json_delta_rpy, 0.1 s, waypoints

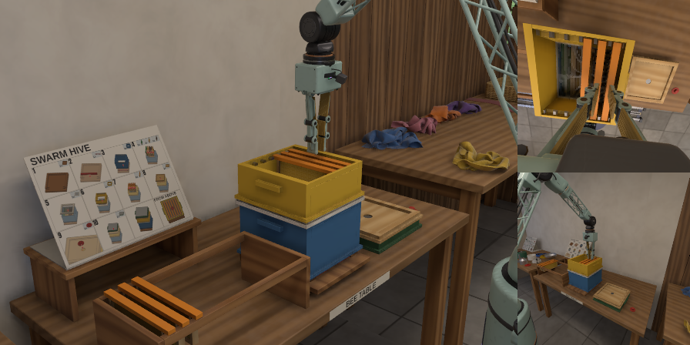R 733 -77 363, 0 0 -100, 0 -100 0, 25. Base. Camera -291 1264 874, 64 -69 -34, -73 -68 -1

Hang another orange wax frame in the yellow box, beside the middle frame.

{"arm": {"position": {"x": -4.4, "y": 55.1, "z": 6.2}, "rotation": {"roll": 0.0, "pitch": 0.6, "yaw": 0.1}}, "base": {"forward": 0.0, "left": -0.5, "turn_left": 0.0}}
